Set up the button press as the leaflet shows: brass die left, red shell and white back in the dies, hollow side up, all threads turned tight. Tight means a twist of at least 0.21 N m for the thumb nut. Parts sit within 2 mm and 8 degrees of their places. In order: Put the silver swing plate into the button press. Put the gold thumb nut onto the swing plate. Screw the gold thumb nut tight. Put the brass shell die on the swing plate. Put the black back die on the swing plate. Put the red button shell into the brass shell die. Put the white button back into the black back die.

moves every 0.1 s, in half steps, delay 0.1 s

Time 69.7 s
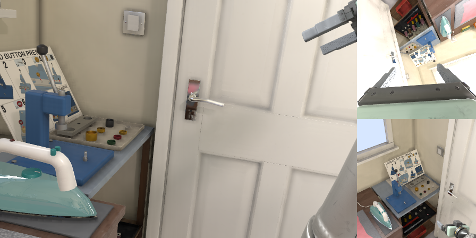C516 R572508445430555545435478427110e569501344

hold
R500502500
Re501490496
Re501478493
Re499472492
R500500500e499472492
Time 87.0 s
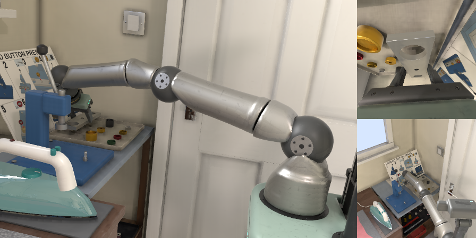C516 R424599568513575565402500520056e499545494

hold
R500494500503500500500
hold
R501494496
R510484487
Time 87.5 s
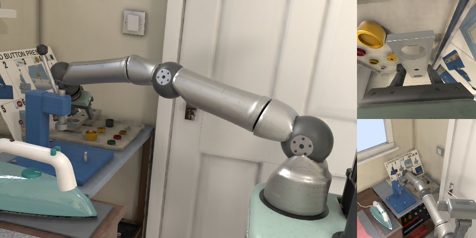C516 R424597568513574566402500520056e499543494

R523472477e524430509
R540472460
R556484442
R566492430
R573494425
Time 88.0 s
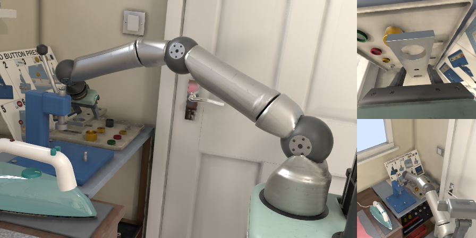C516 R432594559513574566402500520056e507523495

R572496422
R571496421
R565496416
R557496412
R545496405501502498500e521462468
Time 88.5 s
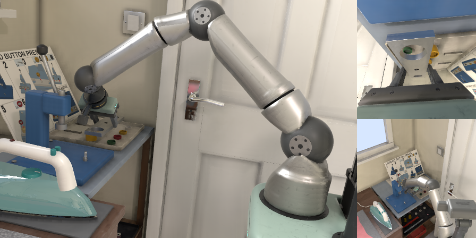C516 R452594537513574566402499520056e519500486

R533496401e512472469
R515496397e500482462
R499496395e490492458
R485498396e480502461
R476498402e476510463
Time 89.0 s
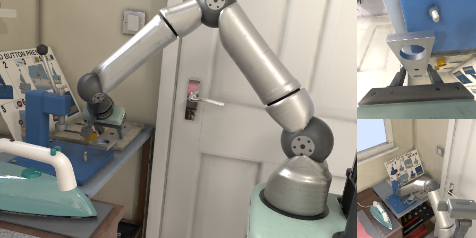C516 R459593510514574566402500521056e522493476

R472498414e473514466
R469498429
R466496453500500500500
R466498473
R469498488
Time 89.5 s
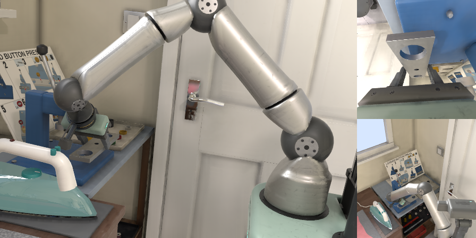C516 R452594489514574566402500521056e515497468

R477498494
R484498498
R490500500
hold
hold
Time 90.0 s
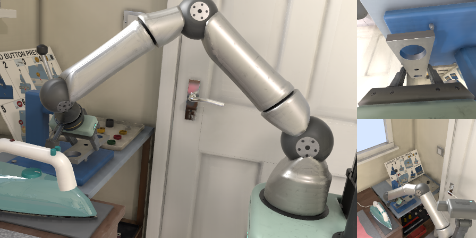C516 R446594488514574566402500521056e511501467

hold
hold
hold
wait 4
R500504503503502500500
R502514504
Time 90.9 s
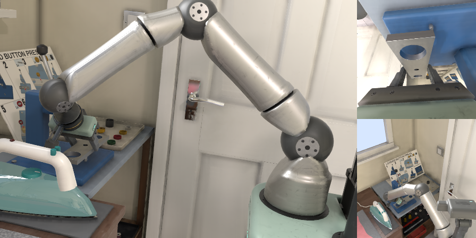C516 R445595488514574566402500521056e511501467

R500520503
R500518500
R501518498
R501518498
R501514498
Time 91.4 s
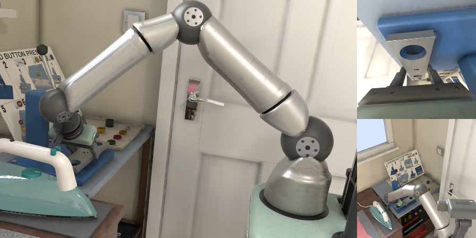C516 R446601489515574566402500522056e508504467

R500512500
hold
hold
hold
R500500500500500500511
hold
